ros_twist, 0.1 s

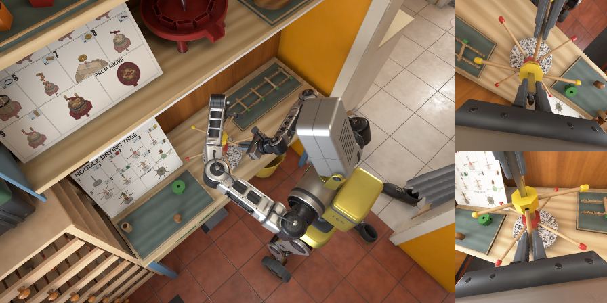R 422 -10 188, 74 18 -64, 23 -97 0, 9. L 522 13 260, 0 0 -100, -23 97 0, 14. Base. Camera 41 527 1471, 29 -33 -90, -78 -62 -2

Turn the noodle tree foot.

right_twist: {linear: {x: 0.027, y: 0.001, z: -0.003}, angular: {x: 0.00, y: 0.00, z: 0.00}}
right_gripper: {position: 0.000}
left_twist: {linear: {x: 0.000, y: 0.000, z: 0.000}, angular: {x: 0.00, y: 0.00, z: 0.00}}
left_gripper: {position: 0.000}
cmd_vel: {linear: {x: 0.000, y: 0.000}, angular: {z: 0.00}}
